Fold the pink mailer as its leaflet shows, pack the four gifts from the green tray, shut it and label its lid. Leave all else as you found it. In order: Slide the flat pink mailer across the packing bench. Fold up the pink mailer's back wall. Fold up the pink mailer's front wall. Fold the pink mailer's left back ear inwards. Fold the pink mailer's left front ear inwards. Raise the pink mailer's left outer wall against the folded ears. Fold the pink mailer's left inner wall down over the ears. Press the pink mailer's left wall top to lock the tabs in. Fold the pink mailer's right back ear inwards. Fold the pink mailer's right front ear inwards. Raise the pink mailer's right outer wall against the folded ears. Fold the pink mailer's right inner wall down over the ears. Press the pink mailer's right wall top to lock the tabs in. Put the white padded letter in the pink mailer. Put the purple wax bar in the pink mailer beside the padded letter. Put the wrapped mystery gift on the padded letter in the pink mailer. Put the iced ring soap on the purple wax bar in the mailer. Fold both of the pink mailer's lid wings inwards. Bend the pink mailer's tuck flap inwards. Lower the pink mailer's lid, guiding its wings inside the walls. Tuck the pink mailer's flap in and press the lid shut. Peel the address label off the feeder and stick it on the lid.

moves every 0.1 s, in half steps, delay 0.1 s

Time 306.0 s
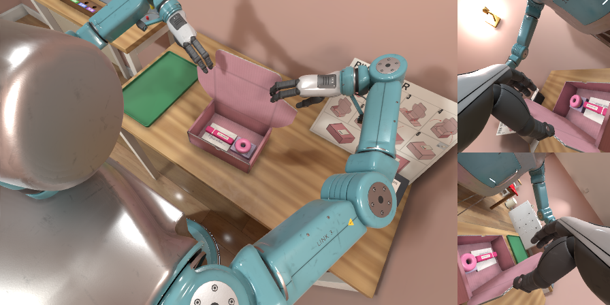C563 R544622354459587528409459494071t515504624i521589625m504590625e557597284 L486623388545587479458541581071t515496624i522410626m504411625e405608378

R502500502
L500500498
hold
hold
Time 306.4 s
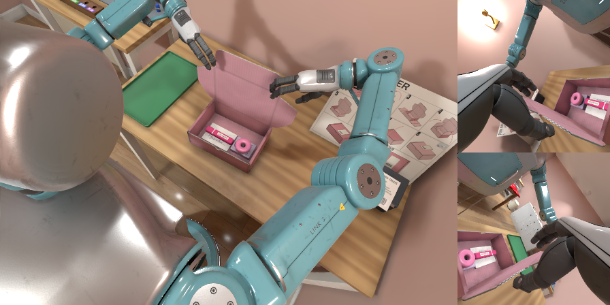C563 R545623355460587528409460493071t515504624i521589625m504590625e557596285 L486623389545587480459540582071t515496624i522410626m504411625e406608378

R503522508502512498500 L507522507502488502500
R504544516501524496500 L514544512504478501500e475520496
R504552514502524498500 L511550508504476499500e467526495
R499542506502522500500e522530456 L504542501504478497500
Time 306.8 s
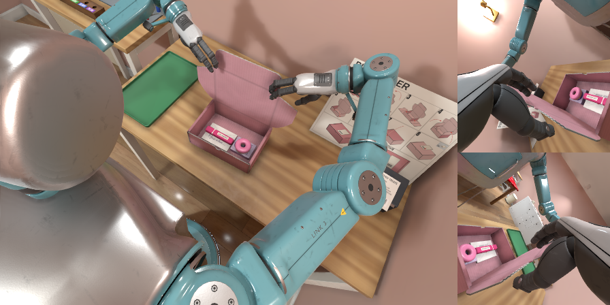C563 R545629357465588532408462503071t515504624i521589625m504590625e559602280 L488629391546588486450538578071t515496624i522410626m504411625e402611377

R495526497502528500500 L499528494502474500500
R493512491502534500500 L499512490502468500500
R491506491504536499500 L498504486502464498500
R489506492502536500500 L498504486500464498500
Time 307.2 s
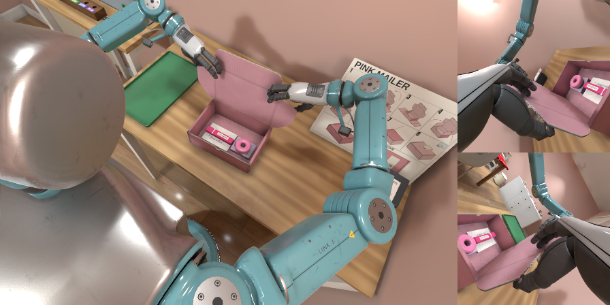C563 R545634357473588540410462522071t514504624i521589625m504590625e566607266 L488633390548588498435537567071t515496624i522410626m504411625e391616375

R486506490500538500500m500499500 L500506484500464500500m500499500
R485508492500538500500t502500500m499499500 L502508484500462500500
R481508493500538500500t503500500 L501508482498462500500
R479508495498538502500t504500500 L505508481498464500500t503499501e469488496
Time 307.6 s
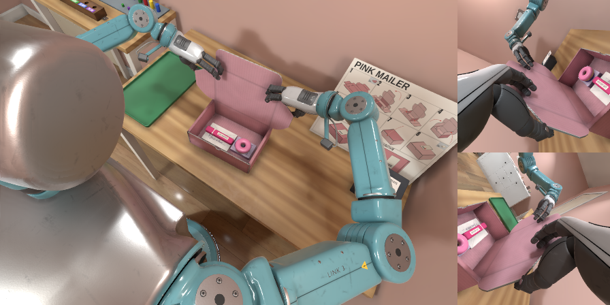C563 R542634356486588546419463546071t513504624i521589625m505590625e569608253 L488634387547588511420537547072t513497624i522410626m504410625e381616373

R478508499496538503500 L509508478496464503500m500500501
R474508502496538503500t505501501 L515506476496464501500
R470506504499538504500m499501501e508474489 L518504473496464501500
R465504507499536504500 L524502472496464501500t502494500i499503500m500502499
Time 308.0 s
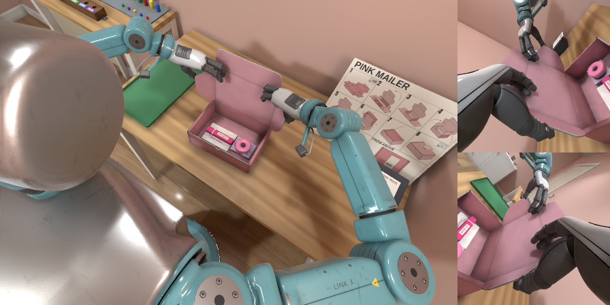C563 R538635355498589546435464567071t515503624i521589625m504588625e571604248 L490635382542588521410537524073t514498625i522410626m504410626e379616373

R452502517499530504500m499502501 L538504468496468501500t501490500i499505500m500503499
R447500524499524504500 L546502467496476501500t501488500i499506500m500504499
R464500519499514504500t503503500m500502500 L533500479498486500500t501500500i500498500m500498500
R491500507 L511500494500496500500t501503500
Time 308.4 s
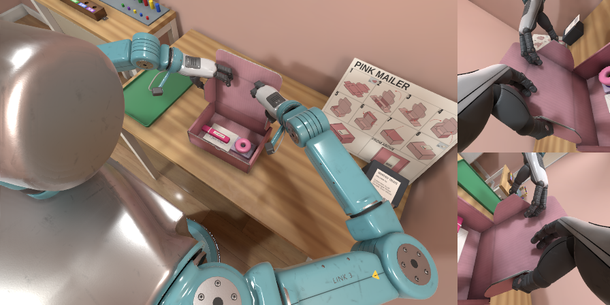C563 R528636358505589545450463578072t515502625i521589625m503589626e570606254 L497636376537589526407537505063t514492625i521415626m504413625e389622372

R521500491500496500500t501503500i500498500m500499499 L482500513500506500500t502505500
R540502482500488498500t500506500i500495500m500497499 L464502528502512500500
R546502481502480498500 L462502532504520499500t502501500
R539502488502472498500t499500500i500502500m500502500 L472502526504528499500
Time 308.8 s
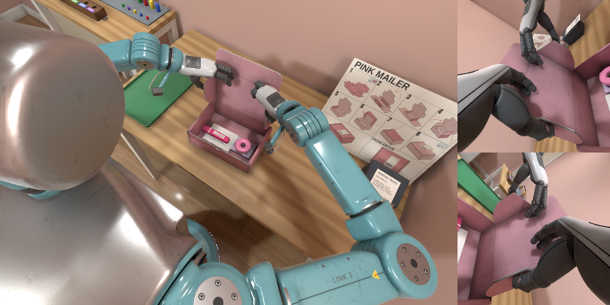C563 R533636356503589545446463576066t516505624i521586625m504587625e571602249 L493636379538589525408537510072t515497624i521411626m504410625e381618373

R531500493504470497500t499497500 L481502523502530500500
R524500496504470497500 L485500518502530500500t500499500
R518500497502470498500 L488500516502530498500
R514492496502470498500t500503500i500497500m500497500 L488494514502528498500t499497500i500502500m500503500
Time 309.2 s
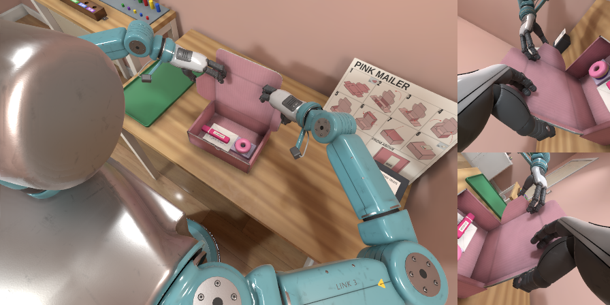C563 R539636355495588547431463562070t515504625i521589625m504590625e571604249 L489636383543588518412537531072t516497624i521411626m504410625e378613373

R508456487502482500500t500505500i500495500m500495500e504484497 L481460505502518500500t499495500i500504500m500505500
R501420478500498502500i500495500 L471428496498506500500t500495500i500504500m500505500
R489410481499514504500t500504500i500495500m500495500 L462426500490494501500t500495500i500504500m500505500
R481426493497526507500t500504500i500495500m500495500 L457446512480486503500t500499500i501500500m499500500
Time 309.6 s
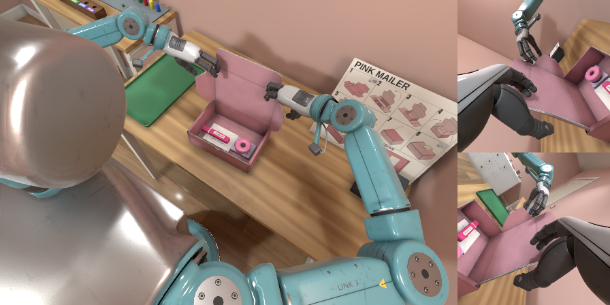C563 R540625351490588547426462555062t515508625i521584625m504585625e572598247 L484626384546588513416538539063t515492624i521415626m504415625e374608374

R476444504497534507500t500504500i500495500m500495500 L455472527475482506500t500495500i500503500m500502500
R475456506497536508500t500504500i500495500m500495500 L456490533473480506500t500498500i500502500
R475464510497536508500t500504500i500495500m500495500 L459498534472478504500t500497500m500501500e468484491
R478468513497538508500t500504500i500495500m500495500 L463502534472478504500t500493500i500504500m500503500
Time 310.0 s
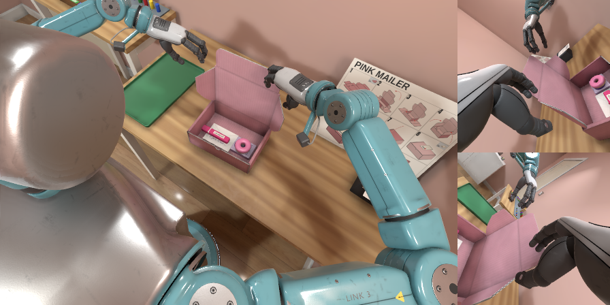C563 R535613352497588547443460572051t515513625i521578625m504579625e573590246 L475621389542591503411540520057t515489624i521417626m504417625e368605372

R478468517498538510500t500504500i500495500m500495500 L470506531473478506500t500501500i500501500m500501500
R481470519498536510500t500504500i500495500m500495500 L482510527473478506500t500502500i500499500
R483470519498536510500t500504500i500495500m500495500 L495512521473480506500i500498500m500499500
R483470519499538510500t500505500i500495500m500495500 L503514518474480504500
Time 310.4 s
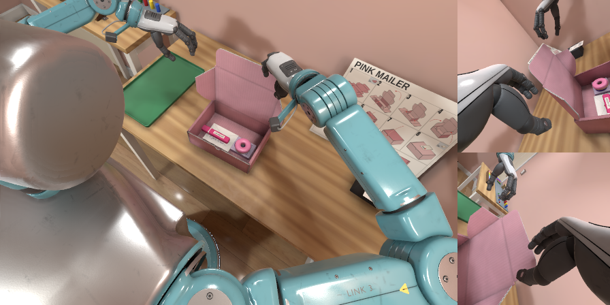C563 R531607355504589545467459585040t515517625i521572625m504573625e572586252 L469622395539592490408539497055t515488624i521418626m504418625e365604372

R483472519499538508500t500505500i500495500m500495500 L512518514474478504500
R481474519497538508500t500505500i500495500m500495500 L518520512473478506500
R479480521497538508500t500505500i500495500m500495500e482478557 L525526508473478506500
R479484523497538508500t500505500i500495500m500495500 L535532503474480504500
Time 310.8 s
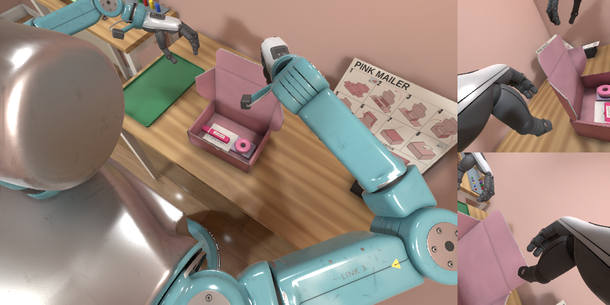C563 R527601359510591541495459591028t516523625i521565625m504566625e569583264 L472626397538590478409533475056t515489624i521418626m504418625e369605373

R480490527497536508500t499505500i500495500m500495500 L547544489482484503500
R478496531497536508500t499505500i500495500m500495500 L555550476490492501500
R479506535497536508500t500505500i500495500m500495500 L538536480496496501500
R480510539497536508500t500505500i500494500m500495500 L513514492
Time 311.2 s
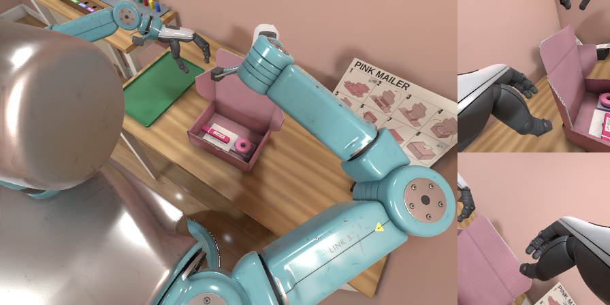C563 R523599365514592536522462590016t515529625i521559626m504560625e562580278 L482635394539587471411527463056t515489624i521418626m504418625e375610374

R478514544497536508500t500506500i500494500m500495500
R480516541497534508500t500506500i500494500m500495500
R488510526499522504500t500506500i500495500m500495500
Rt500506500m500495500
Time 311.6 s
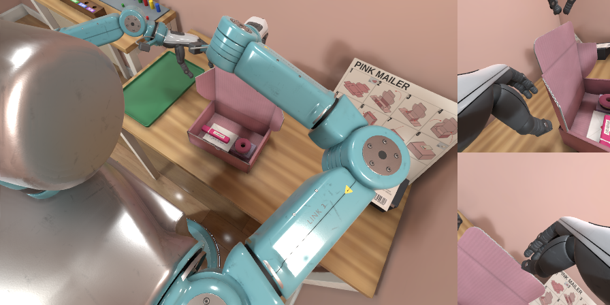C563 R519602373517594530546466582003t515535625i521553626m504554625e552580290 L482636394539587471411527462056t515489624i521418626m504418625e375610374

Rt500506500m500497500
Rt500503499m500499499
Rt500505498i499497498m500498499
Rt501507497i499494498m500498499
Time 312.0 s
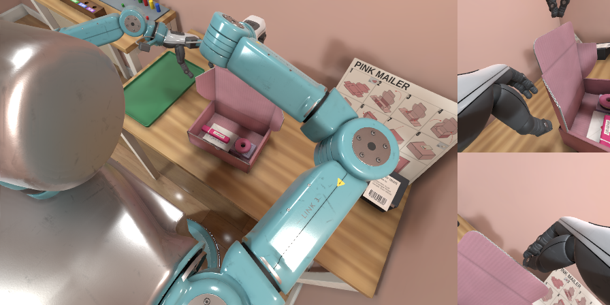C563 R519602374517594530547466581000t515540625i521551626m504550625e552580290 L482635394539587471411527462056t515489624i521418626m504418625e375610374

R502504500i499495498
R503514504t501504499i500497499e500502500
R503526506e500504500
R503526506t501504499e504510497
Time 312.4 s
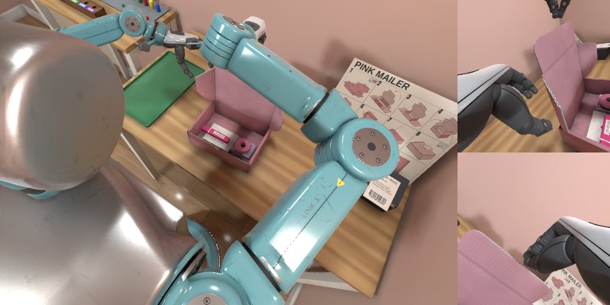C563 R519604374518594530547466581000t514540624i521549625m504549624e552580290 L482635394539587471411527462056t515489624i521418626m504418625e375609374

R502522502 L502500500
R500516500t501504499
R500508500i500500499
R500508500
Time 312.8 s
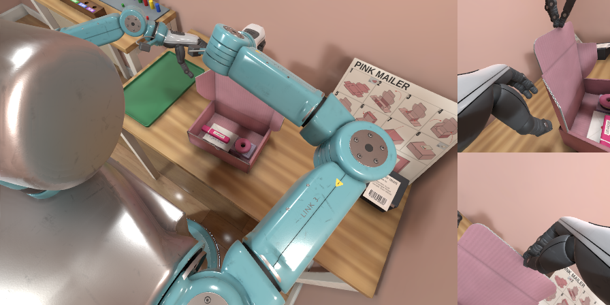C563 R519608375517594530547465581000t514540624i521549625m504549624e553582290 L482635394539587471411527462056t515489624i521418626m504418625e375610374

R500508498t501504499
R495510493m500501501
R492510485t501507497i500498499m500499500
R489512481t501511496i500496498
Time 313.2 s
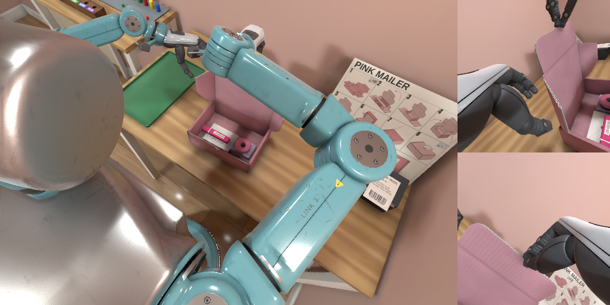C563 R518608373518594530547465581000t514540624i521548625m504549624e553582290 L482635394539587471411527462056t515489624i521418626m504418625e375610374

R489514479
R484518474500502500500t502508498i499495498
R479522467502502500500i499498499
R476526461502500500500t502510498i499497499
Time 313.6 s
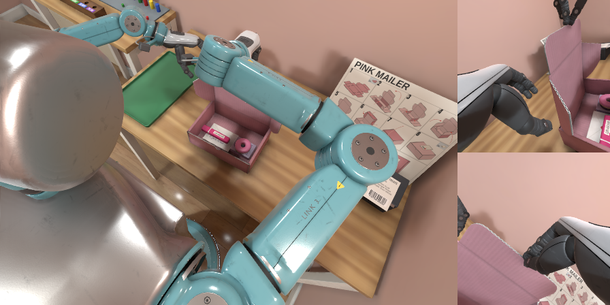C563 R515609367519593532547463580000t514540624i521547625m504548623e554583289 L482635394539587471411527462056t515489624i521418626m504418625e375610374

R476530461t502508498i499496498
R479536465500500498500e500512500
R481542468502500498500t502507498i500498499m500501502e500514500
R481548470504500497500i500495499m500500502
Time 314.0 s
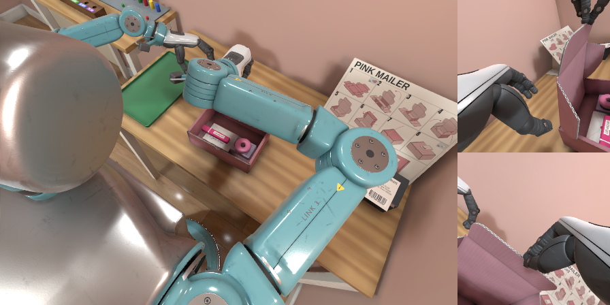C563 R510612359520591535546459579000t514539625i521547624m504547622e554584289 L482635393539587471411527462056t515489624i521418626m504418625e375610374

R484550472504500497500
R486548476507500495500t502506498i500499499m500502501
R487546478509500493500t502507498i499498499
R487548480513500492500t502509497i499496498m500501500
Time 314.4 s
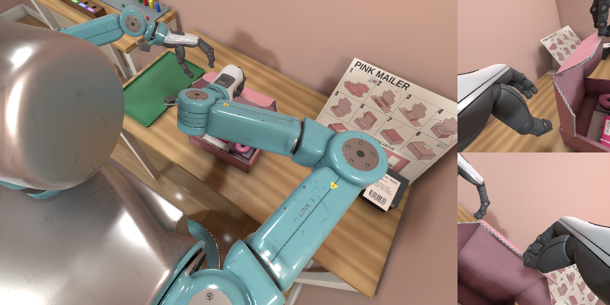C563 R507620354524588540545453576000t515541624i522550625m504548623e553590290 L482635394539587471411527462056t515489624i521418626m504418625e375610374

R489550481515500492500t502510496i499494497m500499500e491528507
R492550487517500489500t502510496i499493497e491528507
R495542495517500489500t501506498i499492497e489526508
R503502504i499494498m500500501e498500502
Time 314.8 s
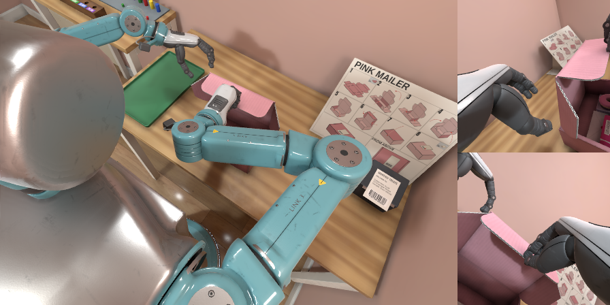C563 R506629352530581551541441570000t515542624i521551625m504548624e551596291 L482635394539587471411527462056t515489624i521418626m504418625e375610374

R508456513500500500500t501502500i499497500m500501501e506472497
R513430520491500505500t501495501i500506501m500509502e511456492
R514424524487500508500t500480501i501519502m499521503e513452490
R516424524485500508500t501474501i501529500m500529501e509454491
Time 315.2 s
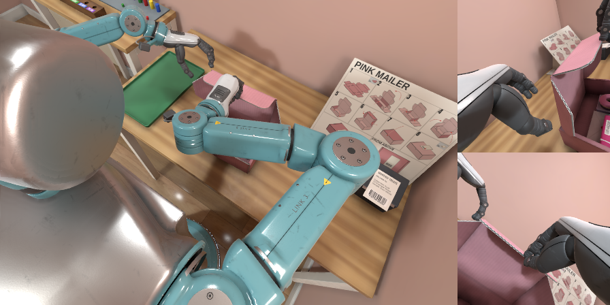C563 R508617355528584547543446572007t515536625i521557626m504558626e553588290 L482635394539587471411527462056t515489624i521418626m504418625e375610374

R519430519485498510500t500475499i500525499m500521499e514458484
R542458498488488514500t500485499m501513498
R571488473492476515500m500507499
R587504459496470517500m500504500
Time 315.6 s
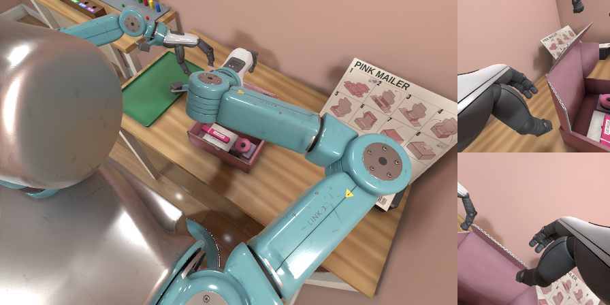C563 R516608355516590541540457581054t515512624i521582626m504580625e562584278 L482636394539587471411527462056t515489624i521418626m504418625e375610374

R587510459496470517500
R582512464496470517500e545512356
R578514470496470517500
R574520479494470517500
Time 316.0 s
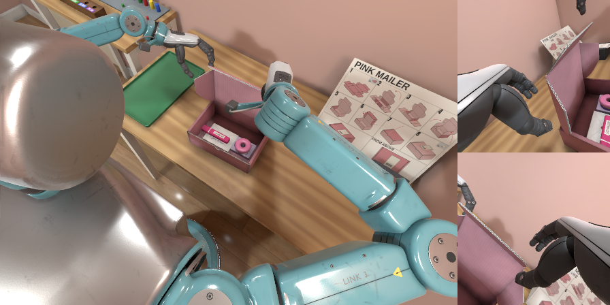C563 R532610348499592539528463588056t515511624i521582626m504582625e572587255 L482635394539587471411527462056t515489624i521418626m504418625e375610374

R567526488495470519500
R561532499497470519500
R558536508496470517500
R556540512496472517500
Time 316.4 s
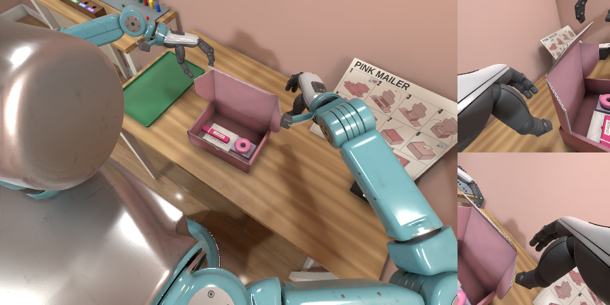C563 R546617346476592532510469595056t515511624i521582626m504582625e574589238 L482635394539587471411527462056t515489624i521418626m504418625e375610374

R552544512496472517500
R547548515496470517500
R535550521496470515500
R500558530498478510500
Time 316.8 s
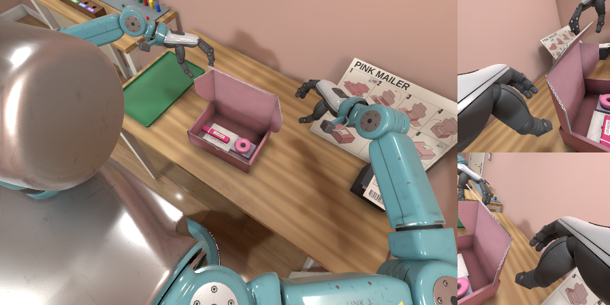C563 R556627349459588523494473596056t515511624i521582626m504582625e573597245 L482635394539587471411527462056t515489624i521418626m504418625e375609374

R469562535499488506500
R469542523
hold
hold
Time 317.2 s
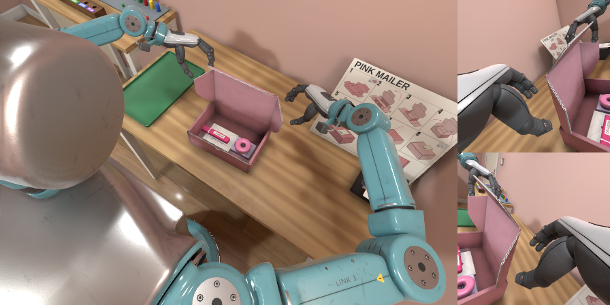C563 R551635354455587520490473596056t515511624i521582626m504582625e571602251 L482635394539587471411527462056t515489624i521418626m504418625e375609374

hold
hold
L467486479506504501500
L434474453512506500500
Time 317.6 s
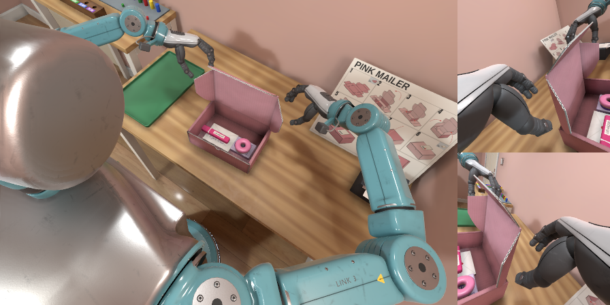C563 R551635354455587520490473596056t515511624i521582626m504582625e571602250 L480635392539588472411527464056t515489624i521418626m504418625e373609373

L426476434516508500500e415460472
L438492422516510502500
L463514416518510501500
L489534415518510501500
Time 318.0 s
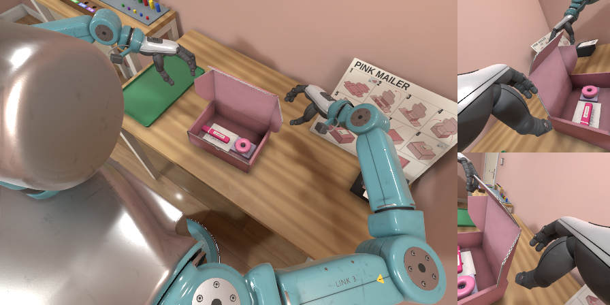C563 R551635354455587520490473596056t515511624i521582626m504582625e571602250 L467633377537591482409531473056t515489624i521418626m504418625e357602367

L521548424518510501500
R500500502 L549554438516510502500
L570556451514508500500
L577554460514506500500
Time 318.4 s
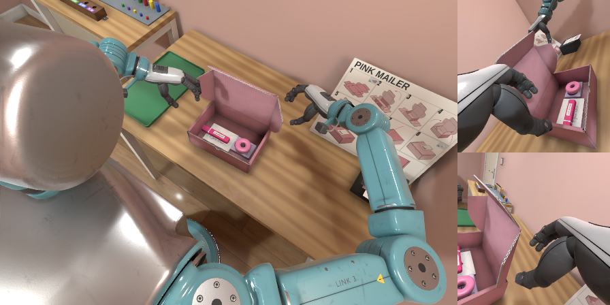C563 R551635354455587520490473596056t515511624i521582626m504582625e571602251 L476644364535593491407533483056t515489624i521418626m504418625e365611369

L578554464516506500500
L574556467514508500500
L563570475510506501500
L550580484508502501500
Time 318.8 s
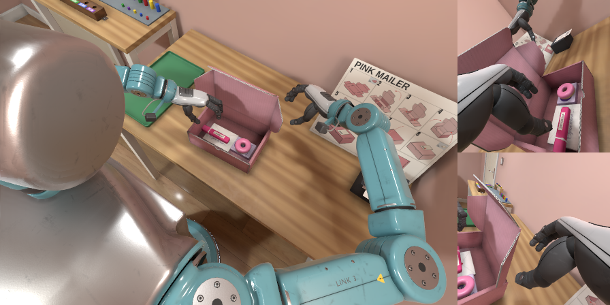C563 R551635354456587520490473596056t515511624i521582626m504582625e571602251 L492657357534594498406534491056t515489624i521418626m504418625e381625369

L533586491
L520584497
L508572501
L505554503502502500500
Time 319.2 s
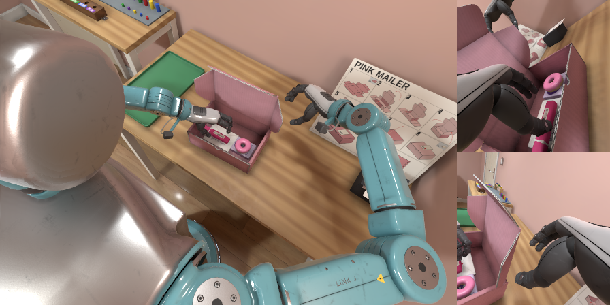C563 R551635354456587520490473596056t515511624i521582626m504582625e571602251 L497674356534594500406534491056t515489624i521418626m504418625e386634364

L510530511506506501500
L519510517512508502500
L524502523516510502500e529480518
L525502521518514501500
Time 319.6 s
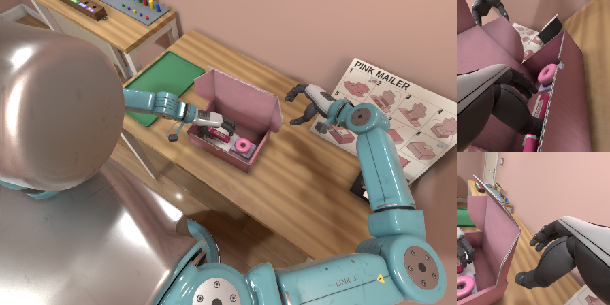C563 R551635354456587520490473596056t515511624i521582626m504582625e571602251 L500678360533594505406533499056t516489624i521418626m504418625e390632366

L525502521523516503500
L525504521525516504500t499500500
L525504521525518504500
L525504519527520502500
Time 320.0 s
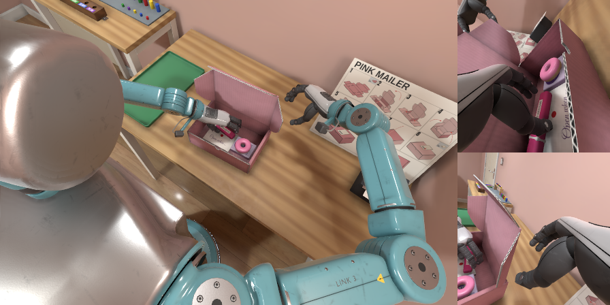C563 R551635354455587520490473596056t515511624i521582626m504582625e571601251 L505678364532593517406529517056t516489624i521418626m504418625e397628369

L525504521525518502500t499500500
L523504519518514501500
L514502514510508501500
hold
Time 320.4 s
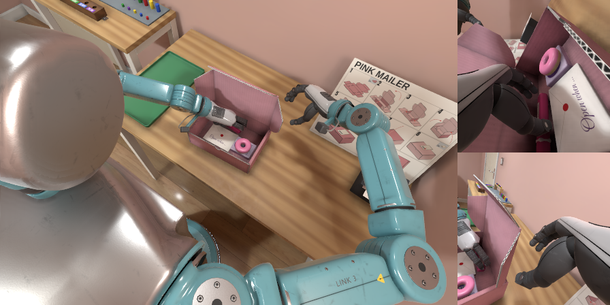C563 R551635354455587520490473596056t515511624i521582626m504582625e571601251 L510679368532591527408524530056t515489624i521418626m504418625e403624371

hold
hold
hold
L486464486488492500500
L468428474475484498500
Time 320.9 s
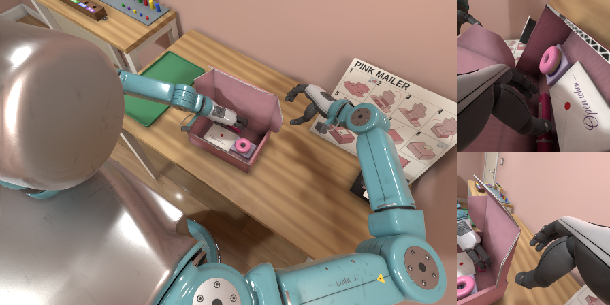C563 R551635354455587520490473596056t515511624i521582626m504582625e571601251 L509676367532591525407525527056t515489624i521418626m504418625e401624372

L453414469469482498500
L443420468469482498500
L434424475469482498500
L427428486469482498500
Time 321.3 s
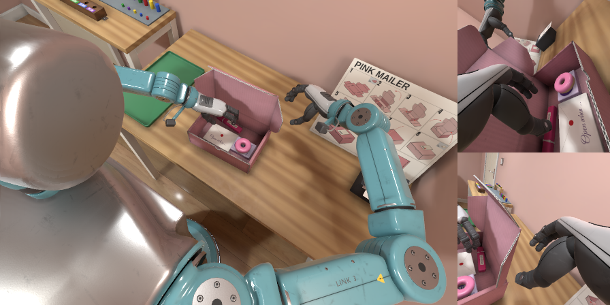C563 R551635354455587520490473596056t515511624i521582626m504582625e571602251 L497659360532594508405531508056t515489624i521418626m504418625e388620373

L420438508473484498500
L415448529475486498500
L413452541475486498500
L414452545476486500500
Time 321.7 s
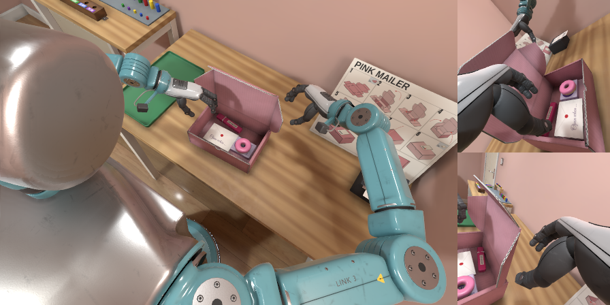C563 R551635354455587520490473596056t515511624i521582626m504582625e571602251 L479646364534594494406533491056t515489624i521418626m504418625e368610371

L416454549476486500500
L425454556476486500500
L454460573476486500500
L489470589475486498500
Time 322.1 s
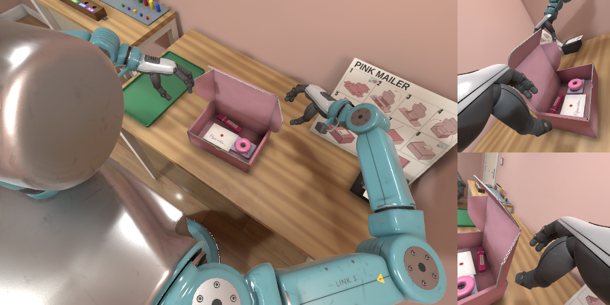C563 R551635354455587520490473596056t515511624i521582626m504582625e571601251 L464637376535592482408531476056t515489624i521418626m504418625e354599366

L528484591477488497500
L557496583482488499500e570520538
L581504553486492500500
L586508524490494499500
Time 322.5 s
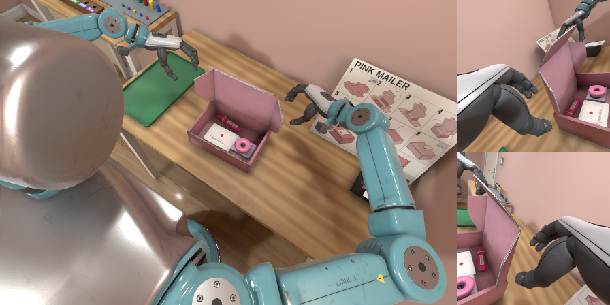C563 R551635354456587520490473596056t515511624i521582626m504582625e571602251 L474635392539588472411528465056t515489624i521418626m504418625e367603373

L557508506496496501500
L522504501
hold
hold
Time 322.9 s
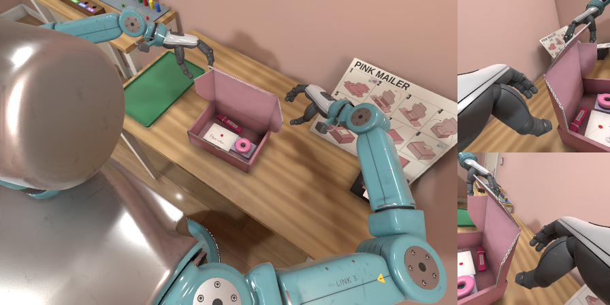C563 R551635354456587520490473596056t515511624i521582626m504582625e571601251 L482636393539587471411527463056t515489624i521418626m504418625e374605375

hold
R478500501 L514500486
R456500504 L530498469
R447500508e501492506 L537498462
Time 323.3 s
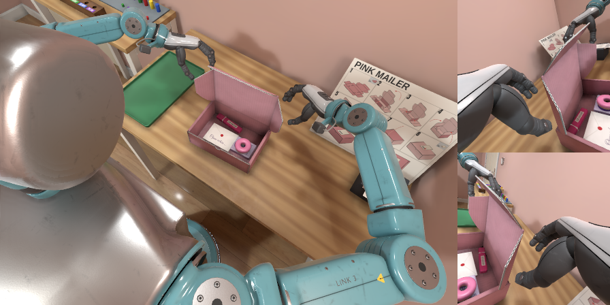C563 R547635354456587520490473596056t515511624i521582626m504582625e571601251 L485636390539587471411527463056t515489624i521418626m504418625e376605376

R449502512e500490512 L539500464
R450502517e497496521 L540502468t501500500
R452506519t501501500e497498521 L538506468
R460516504e499502506 L519516467
